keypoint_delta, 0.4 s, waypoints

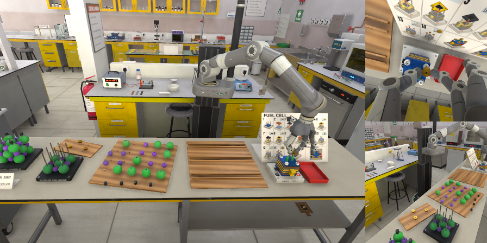R 606 630 844, 0 100 0, 97 0 26, 19, tips 0 -22 176, 30 97 176, 0 20 178, -30 95 177. Base. Camera 775, 2 49 87, 100 -3 0

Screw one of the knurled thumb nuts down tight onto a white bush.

R499509500515499503487499496t500506498i500500500m500489496r500501500 B500500501
